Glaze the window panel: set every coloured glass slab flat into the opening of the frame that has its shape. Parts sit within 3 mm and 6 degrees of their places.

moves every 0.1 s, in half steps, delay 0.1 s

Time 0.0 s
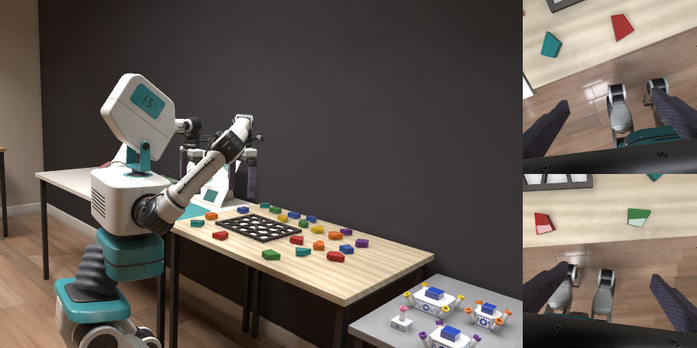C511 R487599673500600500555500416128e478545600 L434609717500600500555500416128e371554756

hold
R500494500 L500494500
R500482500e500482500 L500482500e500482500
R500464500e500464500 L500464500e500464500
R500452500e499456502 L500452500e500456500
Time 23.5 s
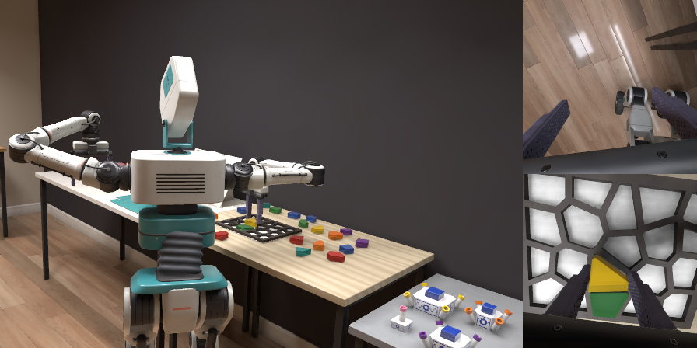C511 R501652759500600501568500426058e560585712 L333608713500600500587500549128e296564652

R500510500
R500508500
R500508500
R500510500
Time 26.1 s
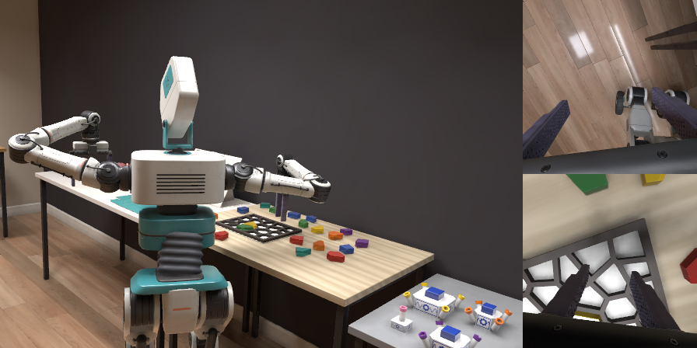C511 R535647760499600500524500403063e563596693 L333608713500600500587500549128e296564652

R629502501499554497500e502490473
R630502503502554496500e502486484
R630500505502552496500e502490496
R628498502502552496500
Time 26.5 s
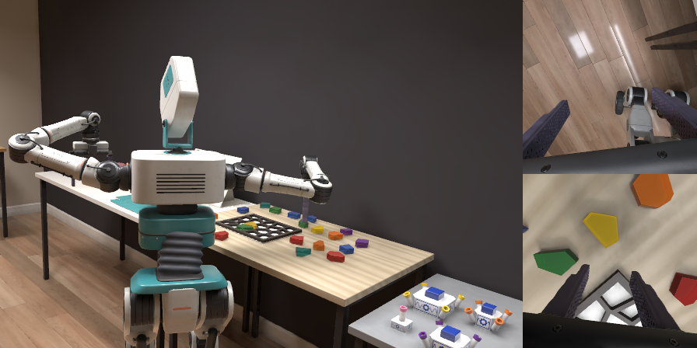C511 R563647760499600500483500401063e564595687 L333608713500600500587500549128e296564652

R628500502500554496500
R628500502499554497500
R626502504501552498500
R614508505502546496500e497486550
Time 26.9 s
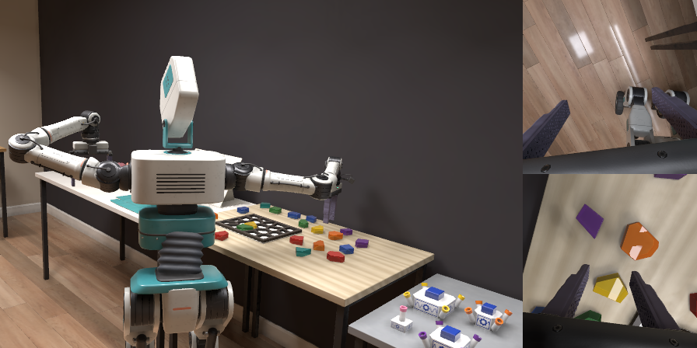C511 R590647760498600500446499416063e564592690 L333608713500600500587500549128e296564652

R595514504500538496500
R565520505500526496500
R535524504500514496500
R514516503
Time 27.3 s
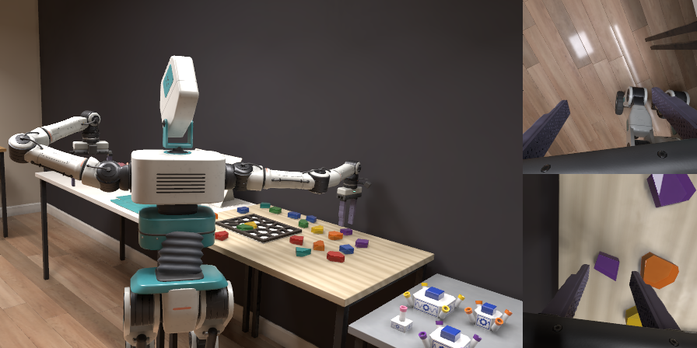C511 R608651760498600500427499432063e563589701 L333608713500600500587500549128e296564652

hold
R501500503
hold
hold
R499508502501500498500
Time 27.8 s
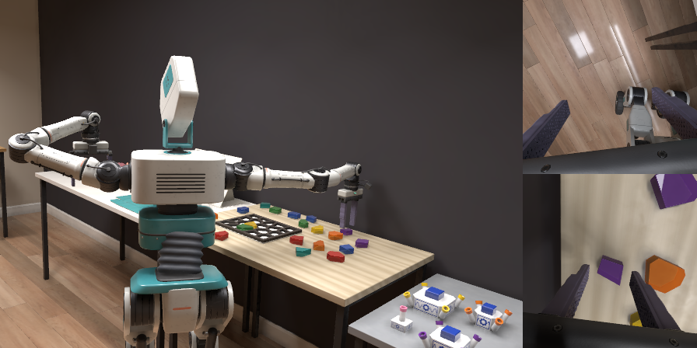C511 R609652760500600500426500433063e563589702 L333608713500600500587500549128e296564652

R499516502501498498500
R499520502
R499520502
R500518500
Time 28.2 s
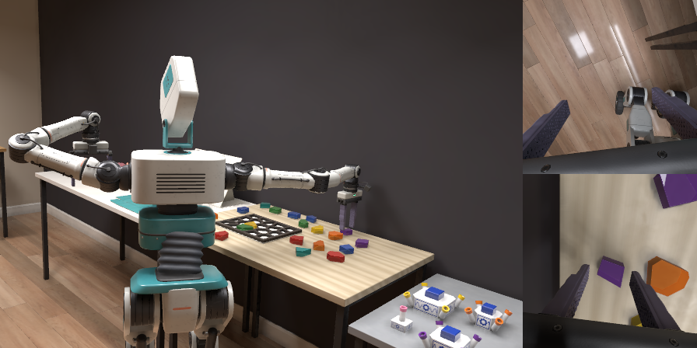C511 R609655761501600500427500432063e563589701 L333608713500600500587500549128e296564652

R500512500
hold
hold
hold
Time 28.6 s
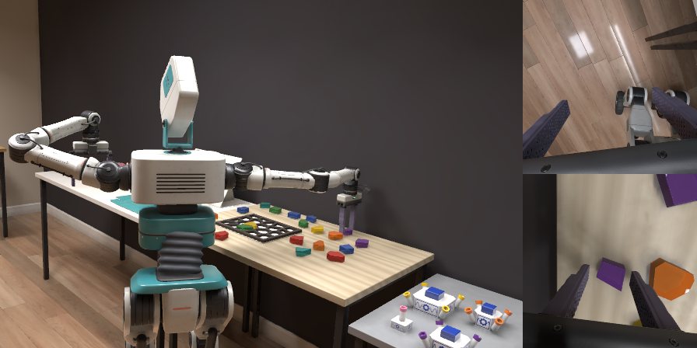C511 R609658761501600500427500432063e563589701 L333608713500600500587500549128e296564652

R500500500500500500470
hold
hold
hold
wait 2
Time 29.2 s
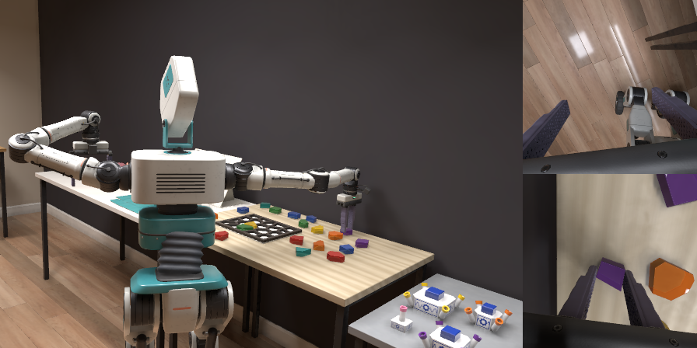C511 R609658761501600500427500432041e563589701 L333608713500600500587500549128e296564652

R500490500500500500492
R500470500
R496456500500502500500
R487450499500506500500
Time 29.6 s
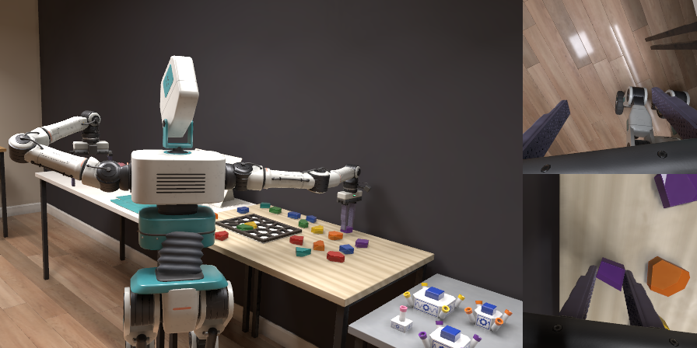C511 R609653761500600500427501432040e563589701 L333608713500600500587500549128e296564652

R468454494499518502500
R440462489499532502500e505518461
R414474484500546500500e505528446
R395486481500556500500
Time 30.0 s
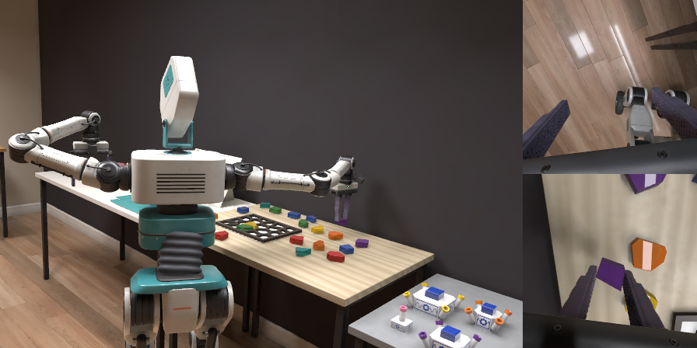C511 R599644759501600500416501446040e564590696 L333608713500600500587500549128e296564652

R385494479499560502500e501504440
R383500479500562504500e501484449
R382502478500562504500e500480457
R381502480500562504500e499482465
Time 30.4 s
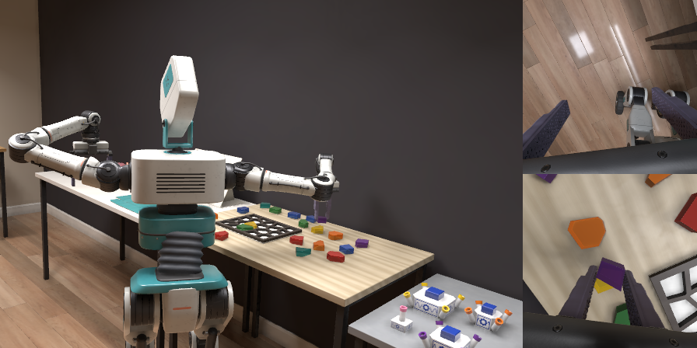C511 R572643754502600501400502494040e564591680 L333608713500600500587500549128e296564652

R379502479498562504500
R382502478498562504500
R390506479498558504500
R402510482498552504500e501504503
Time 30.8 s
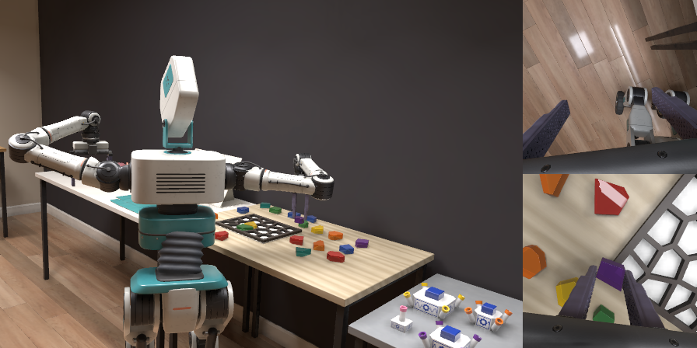C511 R547644749501600500408501539040e564589677 L333608713500600500587500549128e296564652

R425516487499540502500
R455520493499522502500
R479528498499510502500
R492536499
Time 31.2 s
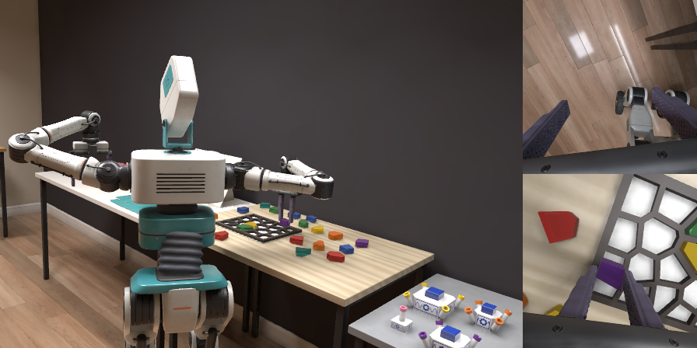C511 R536647747501600500417501556040e564589678 L333608713500600500587500549128e296564652

R498530499
R500514500
hold
hold
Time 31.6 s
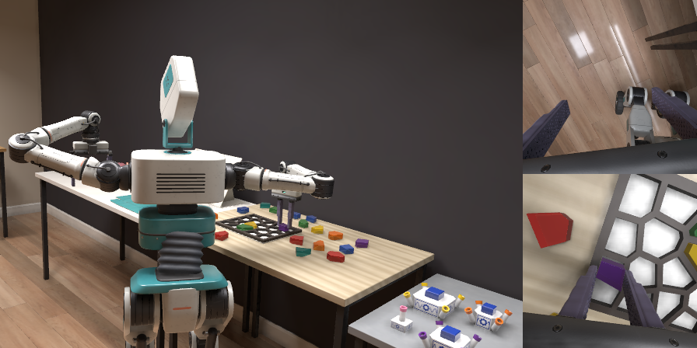C511 R536652747501600500418500557040e564589678 L333608713500600500587500549128e296564652

hold
R500504500
R500508500499500502500
R500510500
R500510500
R500510500
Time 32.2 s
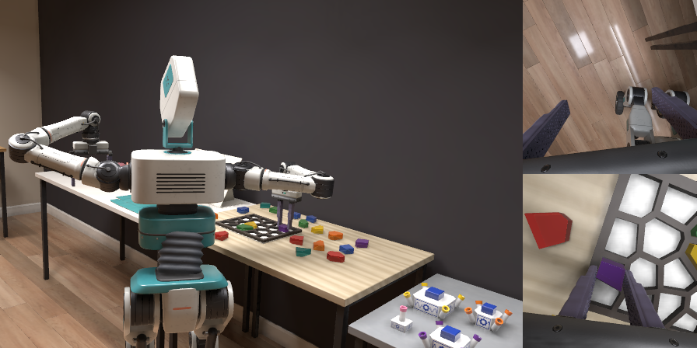C511 R536654747500600500418500557040e564589678 L333608713500600500587500549128e296564652

R500510500
R500510500
R500508500
hold
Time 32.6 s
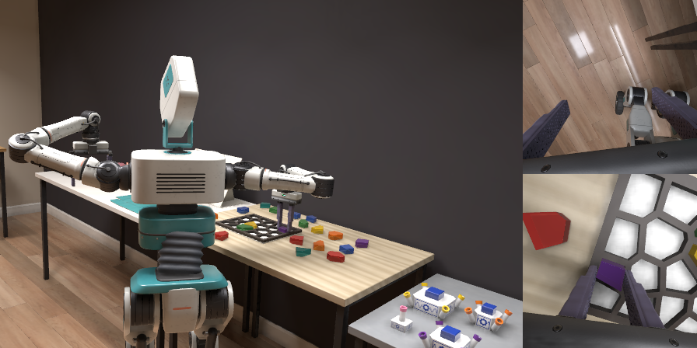C511 R536656747500600499418500557040e564588678 L333608713500600500587500549128e296564652

R500502500
hold
hold
R500500500500500500527
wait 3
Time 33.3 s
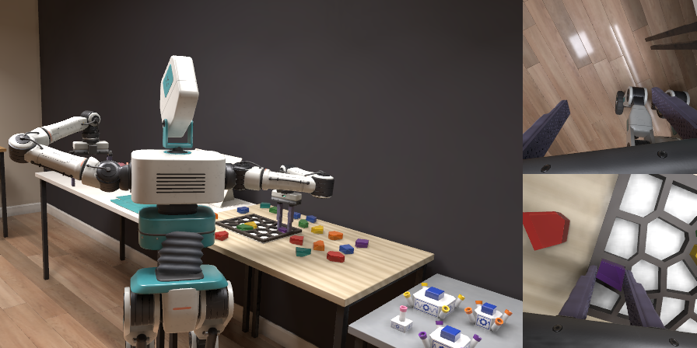C511 R536656747500600500418500557040e564588678 L333608713500600500587500549128e296564652

hold
hold
R500490500
R500468500e500508500
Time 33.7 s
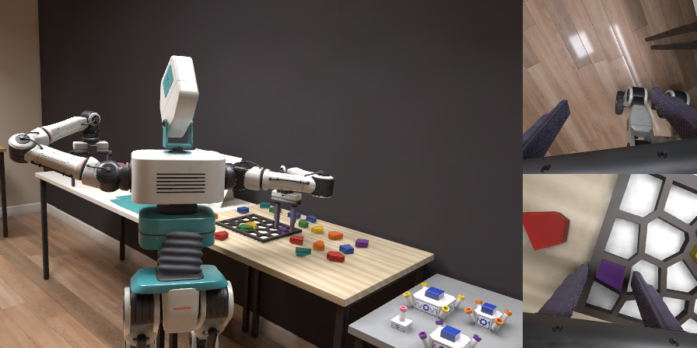C511 R536656747500600500418500557067e564588678 L333608713500600500587500549128e296564652

R501460498
R503468493500496500500
R512478477500490500500
R520484456500480500500
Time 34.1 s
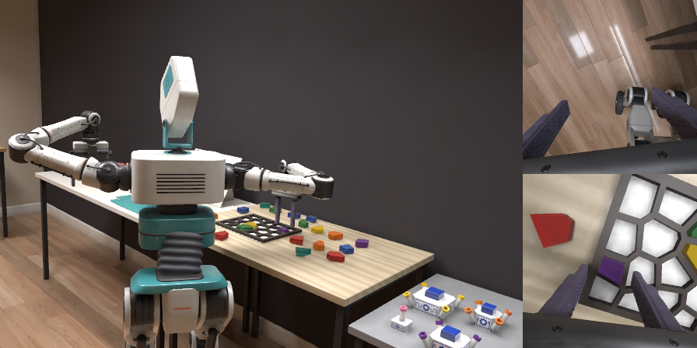C511 R536649746500600500416500555067e563590675 L333608713500600500587500549128e296564652

R528490436500470500500e483516424
R535496424500464500500e475502408
R535504424500464500500e468484407
R533510429498466499500e467490417
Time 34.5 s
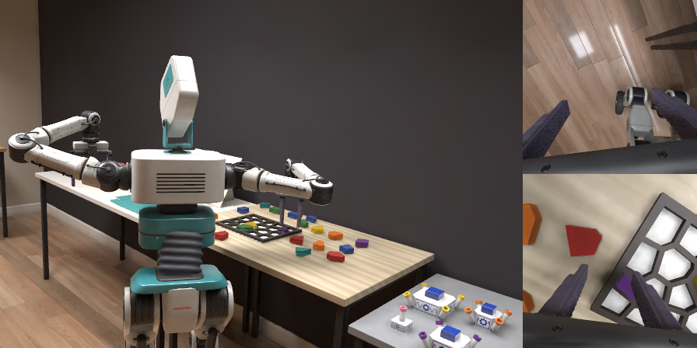C511 R542647734500600501407500538067e560591661 L334608713500600500587500549128e296564652

R525518448500474500500
R514526471500486500500
R507522488498494499500
hold
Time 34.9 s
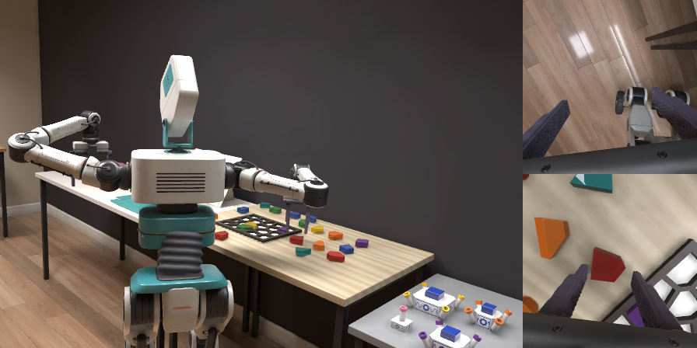C511 R548652722500600500402500519067e554590647 L333608713500600500587500549128e296563652

hold
hold
R497508501
R497516501
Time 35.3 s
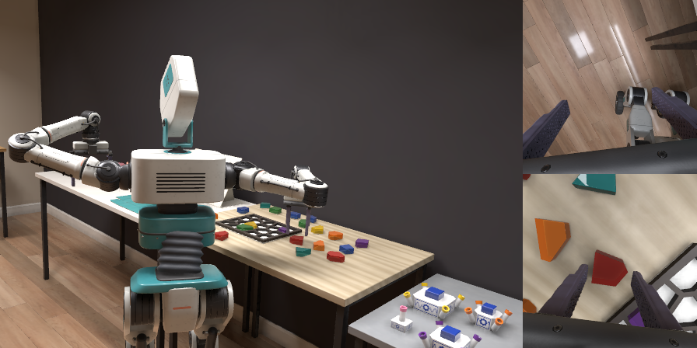C511 R548652722500600500402500519067e554590647 L333608713500600500587500549128e296563652

R498520499
R500520500
R500516500
R500512500
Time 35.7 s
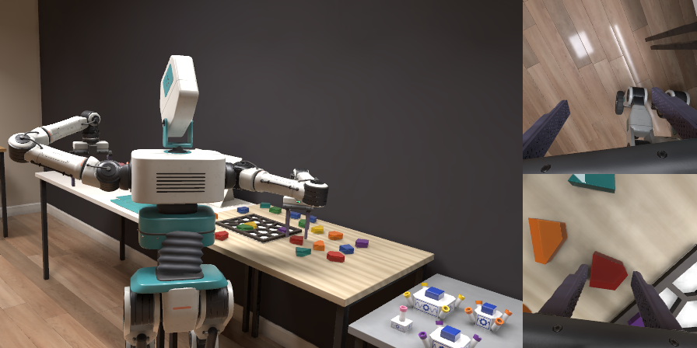C511 R548656722500600500402500518067e554590647 L333608713500600500587500549128e296563652

hold
hold
hold
R500500500500500500482
hold
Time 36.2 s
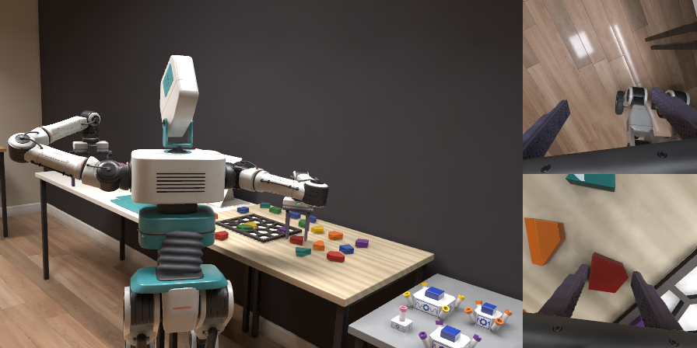C511 R548658722500600500402500519067e554590647 L333608713500600500587500549128e296563652

hold
hold
hold
hold
R500488500502500501492
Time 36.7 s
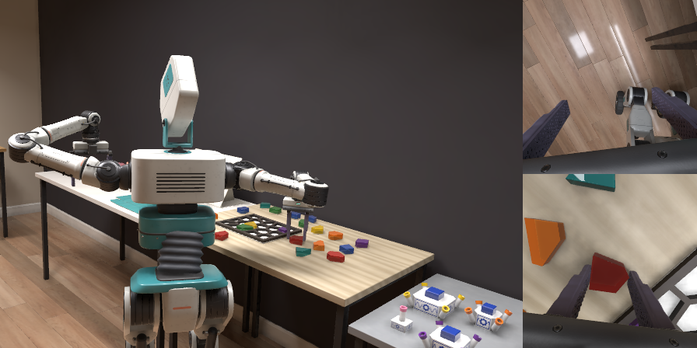C511 R548658722500600500402500519057e554590647 L333608713500600500587500549128e296563652

R500470500e498504499
R499456502500496500500e503502508
R495448507498490499500
R485452522500474500500
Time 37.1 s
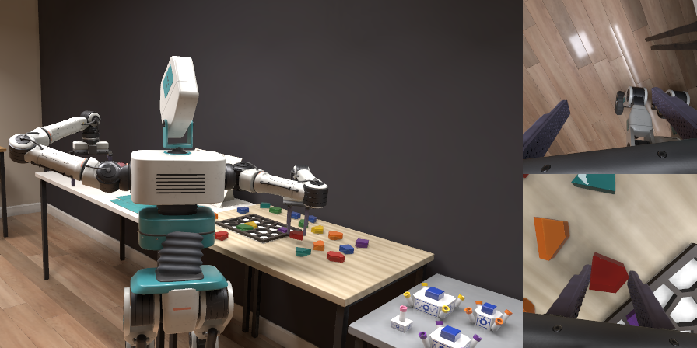C511 R547649723500600500401500515057e554589648 L333608713500600500587500549128e296564652

R470462542500450500500
R457474558500428500500e533494578
R447488571500412500500e534500596
R445496577500406500500e530496607
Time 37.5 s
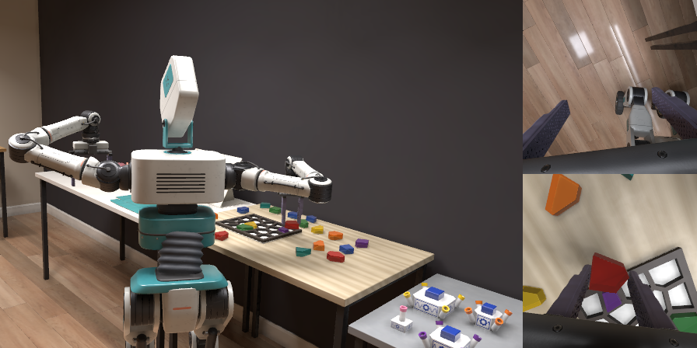C511 R539643735500600500406500465057e561588664 L334608713500600500587500549128e296563652

R442500578500404500500e522492610
R447502573502408501500e511490600
R454508566502418501500e504492586
R465514548502440501500e499496562
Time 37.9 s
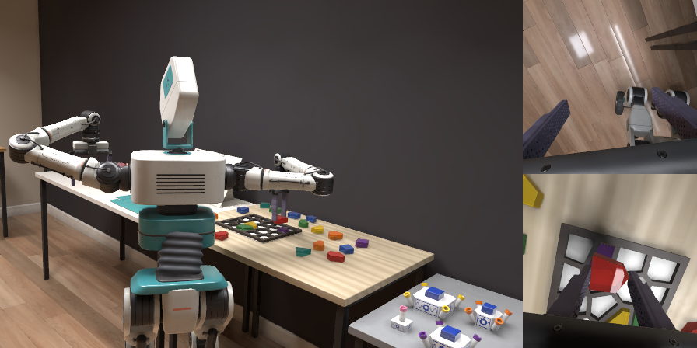C511 R528644749500600500444500417057e564586682 L333608713500600500587500549128e296564652

R481518527500466500500
R491524511502486501500
R498534504
R500530500
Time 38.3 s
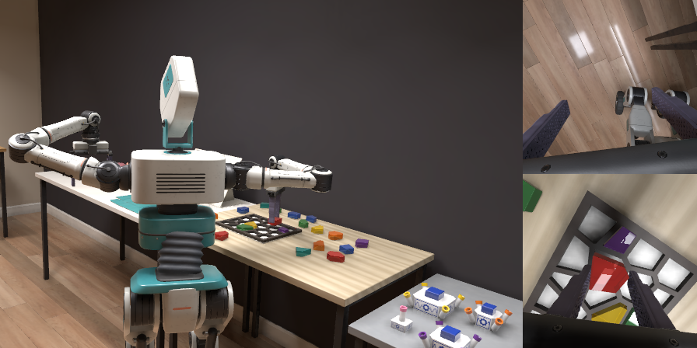C511 R524649754500600500464500407057e564586691 L333608713500600500587500549128e296564652

R500514500500500500500
hold
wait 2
R500500500
R500506500
